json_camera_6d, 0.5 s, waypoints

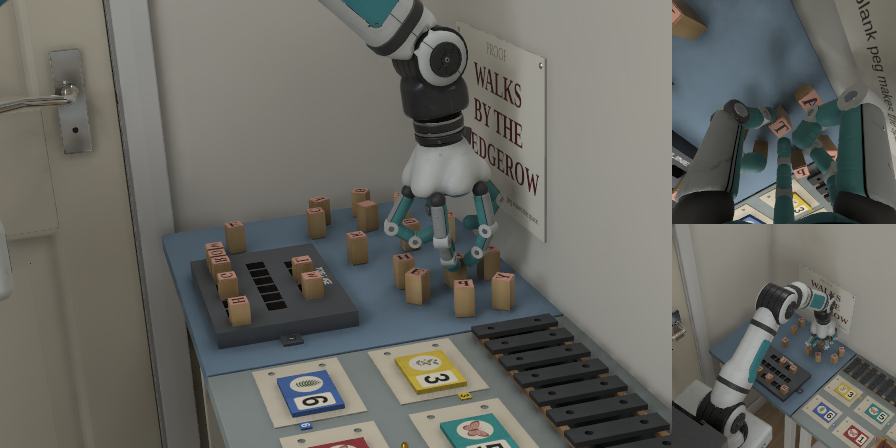R 148 36 1379, 16 92 36, 28 31 -91, 28, tips 0 -29 147, 26 -9 108, 11 15 146, -11 15 147, -26 -8 108. Camera 559, -6 -94 -34
{"arm": {"position": [0.148, 0.036, 1.379], "rotation": [0.945, -0.250, 0.210, 0.283, 0.308, -0.908], "gripper": 0.028, "thumb": [0.000, -0.029, 0.147], "index": [0.026, -0.009, 0.108], "middle": [0.011, 0.015, 0.146], "ring": [-0.011, 0.015, 0.147], "little": [-0.026, -0.008, 0.108]}}

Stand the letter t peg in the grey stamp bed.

{"arm": {"position": [0.149, 0.049, 1.384], "rotation": [0.945, -0.251, 0.210, 0.283, 0.308, -0.908], "gripper": 0.028, "thumb": [0.000, -0.029, 0.147], "index": [0.026, -0.009, 0.108], "middle": [0.011, 0.015, 0.146], "ring": [-0.011, 0.015, 0.147], "little": [-0.026, -0.008, 0.109]}}
